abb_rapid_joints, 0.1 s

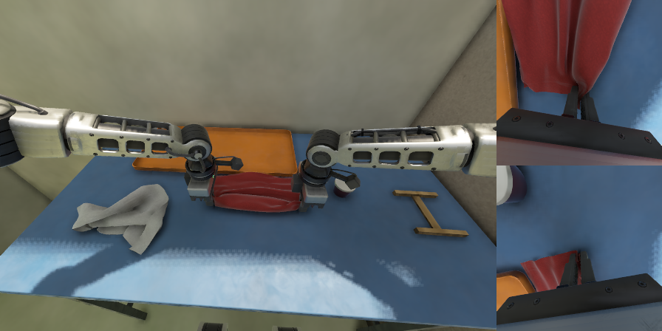R joints 86 36 -108 102 82 -71 -21, 419 -137 14, 0 0 -100, -100 1 0, 8. L joints 87 34 -109 100 -97 69 -22, 426 127 15, 1 0 -100, -100 2 -1, 8. Torso joints 391. Base. Camera 120 4 467, 70 3 -71, 4 -100 0
T_ROB_R: MoveAbsJ [85.7,35.9,-108.1,102.3,81.7,-70.7,-20.8], vmax, fine, tool0;
T_ROB_R: g_MoveTo 7.5;
T_ROB_L: MoveAbsJ [87.0,33.6,-109.4,100.4,-97.0,69.5,-22.4], vmax, fine, tool0;
T_ROB_L: g_MoveTo 7.7;
Set_torso [391.2];
Set_base [0.0,0.0,0.0];

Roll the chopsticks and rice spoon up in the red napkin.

T_ROB_R: MoveAbsJ [85.5,35.8,-108.1,102.0,81.9,-70.6,-21.0], vmax, fine, tool0;
T_ROB_R: g_MoveTo 4.5;
T_ROB_L: MoveAbsJ [86.5,33.4,-109.6,99.9,-97.0,69.2,-22.7], vmax, fine, tool0;
T_ROB_L: g_MoveTo 6.7;
Set_base [-0.1,0.0,0.0];
